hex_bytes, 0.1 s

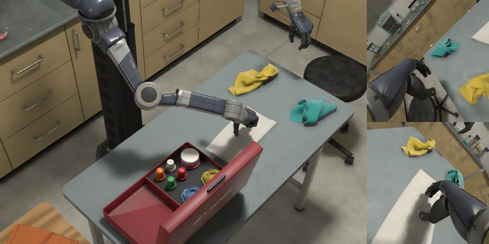R 234 1511 1330, 0 100 0, 64 1 77, 51, tips 15 14 124, 24 80 125, 7 80 126, -10 40 66, -21 39 59. L 483 1371 1688, 0 100 0, -61 0 79, 39, tips 15 -20 124, 23 -74 125, 6 -74 125, -10 -40 66, -21 -39 60. Base. Camera 2353, 0 74 67, 100 0 0

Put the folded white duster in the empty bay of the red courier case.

8007FE8497F78067FD77B8008008008008008008008008008008008008008008008048007FD80080080095E800800800800800800800800800800800800800800800800800800
